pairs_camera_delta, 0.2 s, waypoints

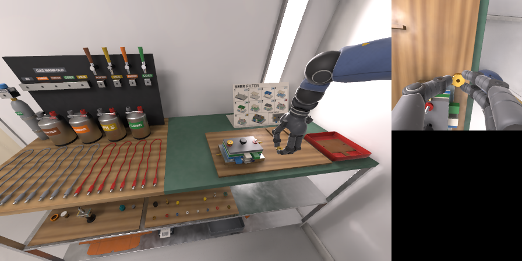R 400 79 619, 0 80 60, 14 59 -79, 17, tips 0 -20 175, 15 20 177, -15 19 177. Base. Camera 540, -1 -81 -59

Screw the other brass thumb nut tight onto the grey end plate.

position x=-16 y=-35 z=-14 rotation rx=-0.1 ry=-9.8 rz=-7.1 grip=-15 thumb thumb_x=+0 thumb_y=+15 thumb_z=-6 index index_x=+0 index_y=-13 index_z=-5 middle middle_x=+0 middle_y=-12 middle_z=-5 | base forward=+0 left=+0 turn_left=+0.0
